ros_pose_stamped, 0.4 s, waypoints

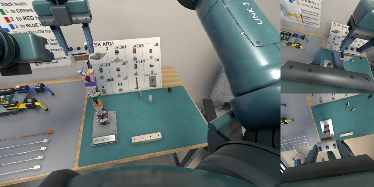R 497 -64 384, -2 -1 -100, -31 -95 1, 57. L 491 29 391, 78 -27 -57, -33 -94 -1, 30. Base. Head -30 45. Camera 100 -41 561, 61 -35 -71, -50 -87 0
right_pose: {position: {x: 0.4967, y: -0.0645, z: 0.3845}, orientation: {x: 0.987, y: -0.159, z: -0.008, w: 0.005}}
right_gripper: {position: 0.0570}
left_pose: {position: {x: 0.4908, y: 0.0290, z: 0.3912}, orientation: {x: 0.873, y: -0.151, z: 0.458, w: 0.076}}
left_gripper: {position: 0.0296}
base: {forward: 0.0000, left: 0.0000, turn_left: 0.000}
head: {pan: -0.523, tilt: 0.786}

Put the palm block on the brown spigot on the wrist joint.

right_pose: {position: {x: 0.4966, y: -0.0644, z: 0.3845}, orientation: {x: 0.987, y: -0.159, z: -0.010, w: 0.004}}
right_gripper: {position: 0.0720}
left_pose: {position: {x: 0.4906, y: 0.0290, z: 0.3908}, orientation: {x: 0.873, y: -0.151, z: 0.458, w: 0.076}}
base: {forward: 0.0000, left: -0.0001, turn_left: 0.000}
head: {pan: -0.520, tilt: 0.786}
